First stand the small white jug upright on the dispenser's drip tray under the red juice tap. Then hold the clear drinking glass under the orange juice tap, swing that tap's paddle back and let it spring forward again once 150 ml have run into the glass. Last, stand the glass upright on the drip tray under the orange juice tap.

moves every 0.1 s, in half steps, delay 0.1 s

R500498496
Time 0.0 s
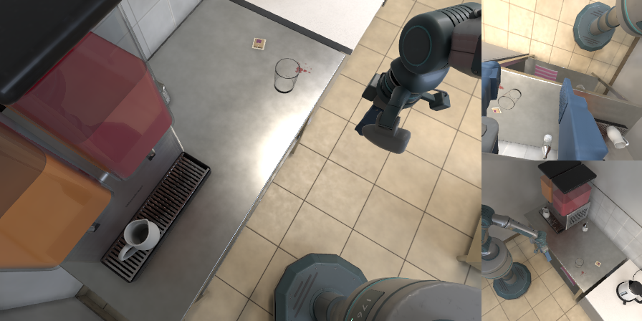C570 R567640313501600500446500416090e589523236

R494500494502498498500
R485506489506496496500
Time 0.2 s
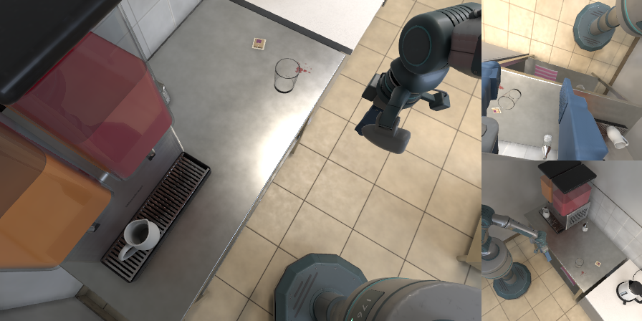C570 R567640313501600500447500415090e589523236

R469514482512490495500
R454522473519484491500
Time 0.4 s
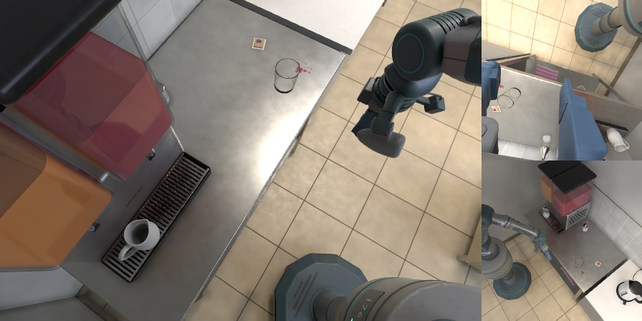C570 R565641312502600503448504414090e588523235

R440528466523478491500
R430532464524476496500
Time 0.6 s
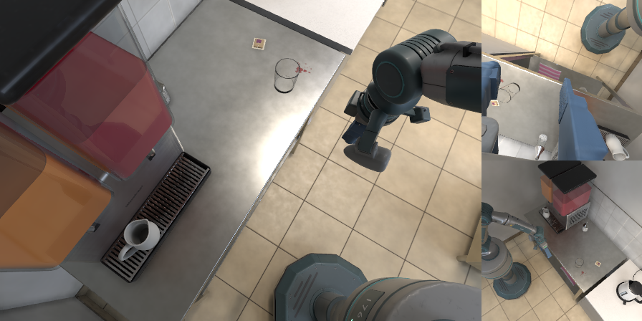C570 R557645308506599512457514411090e585522231

R426534463524474500500
R424534461524472505500
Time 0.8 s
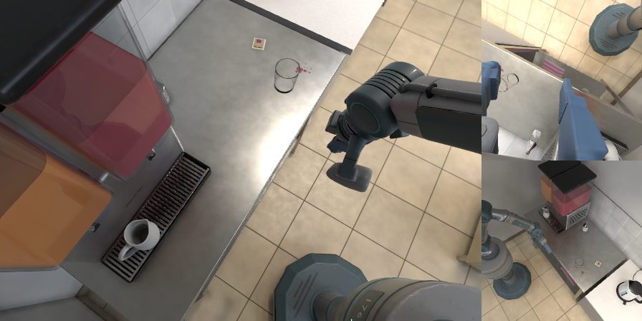C570 R549649305505597522466522409090e582522229

R420536459521470509500
R417538457517472515500
